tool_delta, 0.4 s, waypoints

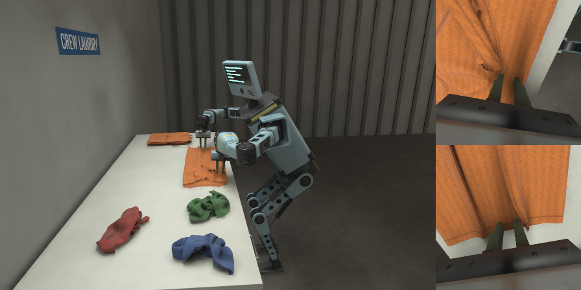R -126 666 2126, -5 100 -1, -100 -5 -7, 22. L 0 661 1620, -6 100 0, 100 6 5, 22. Base. Camera 1489, -1 29 96, 100 2 0

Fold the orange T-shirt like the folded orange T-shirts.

R500480465504500501512 L501522470492500500512
